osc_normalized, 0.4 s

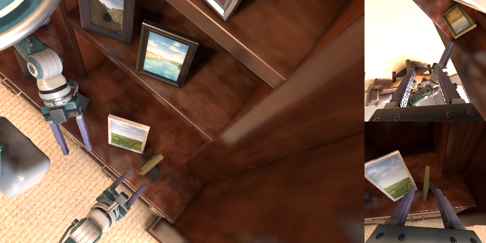R 370 -1 164, 54 56 -63, 59 -78 -19, 50. L 220 82 275, 19 -70 -69, 98 9 18, 50. Camera 352 -85 1048, 19 28 -94, 98 -9 17

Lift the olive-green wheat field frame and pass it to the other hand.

[0.116, 0.118, -0.173, -0.012, 0.009, -0.013, -0.25, 0.000, 0.000, 0.000, 0.000, 0.000, 0.000, -0.25]
